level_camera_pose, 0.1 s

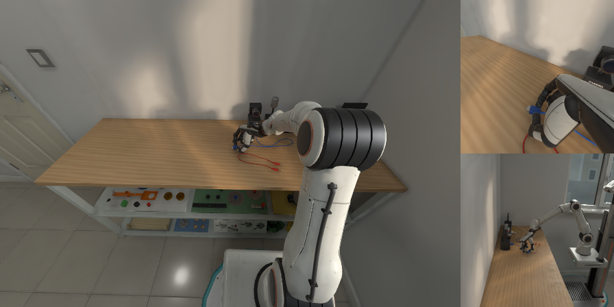R 35 599 635, -44 88 -17, -29 4 96, 3, tips 25 49 154, 27 86 156, 9 61 92, -14 58 82, -31 58 74. Base. Camera 614, 0 71 71, 100 0 0
R509650409456588483471504596003t500500500i500500500m500500500r500500500l500500500 B500500500

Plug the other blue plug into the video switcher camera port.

R509648409456588482471505596000t501508497i500491496m500501497r500501498l500501498
